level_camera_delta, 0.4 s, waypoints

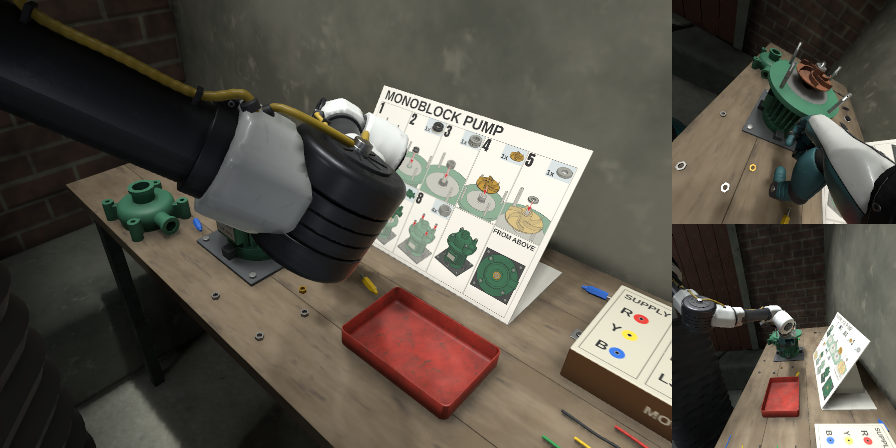R -47 483 668, -13 99 -10, -60 0 80, 20, tips 17 23 106, 17 72 108, 6 43 74, -10 40 66, -21 39 59. Base. Camera 592, -1 57 82, 100 1 0

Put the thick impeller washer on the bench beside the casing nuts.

R438389583500504500501t500500500i500500500m500501499r499500500l500500499 B500500500
